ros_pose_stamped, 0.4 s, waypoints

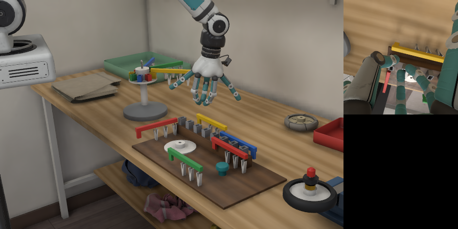R 625 -26 899, -15 9 -98, -49 -87 -1, 20, tips 0 -18 146, 113 -36 129, 10 14 146, -11 15 146, -111 -36 131. Base. Camera 73 -1281 1387, 31 88 -36, 94 -35 -5
pose: {position: {x: 0.6251, y: -0.0257, z: 0.8989}, orientation: {x: -0.964, y: 0.252, z: 0.085, w: 0.025}}
gripper: {position: 0.0200}
thumb: {thumb_x: 0.0000, thumb_y: -0.0179, thumb_z: 0.1464}
index: {index_x: 0.1127, index_y: -0.0363, index_z: 0.1291}
middle: {middle_x: 0.0105, middle_y: 0.0143, middle_z: 0.1463}
ring: {ring_x: -0.0106, ring_y: 0.0151, ring_z: 0.1462}
little: {little_x: -0.1111, little_y: -0.0363, little_z: 0.1307}
base: {forward: 0.0000, left: 0.0000, turn_left: 0.000}

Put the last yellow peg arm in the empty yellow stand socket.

pose: {position: {x: 0.6250, y: -0.0262, z: 0.8828}, orientation: {x: -0.839, y: 0.533, z: 0.090, w: 0.059}}
gripper: {position: 0.0198}
thumb: {thumb_x: 0.0000, thumb_y: -0.0178, thumb_z: 0.1464}
index: {index_x: 0.1128, index_y: -0.0363, index_z: 0.1290}
middle: {middle_x: 0.0107, middle_y: 0.0144, middle_z: 0.1463}
ring: {ring_x: -0.0098, ring_y: 0.0145, ring_z: 0.1464}
little: {little_x: -0.1128, little_y: -0.0369, little_z: 0.1289}
base: {forward: -0.0002, left: -0.0005, turn_left: 0.000}
